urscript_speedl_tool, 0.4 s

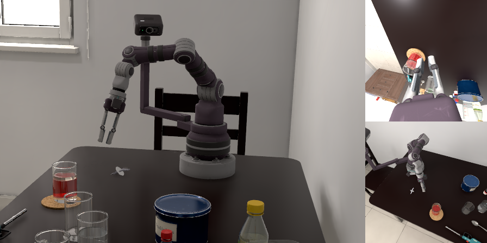R -197 382 1488, -24 94 -26, 94 29 18, 11. Camera 526, 1 22 98, 100 -3 0

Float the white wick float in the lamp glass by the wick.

speedl(in_tool([0.093, 0.097, 0.042, -0.12, 0.21, -1.19]), a=5)
rq_move(183)
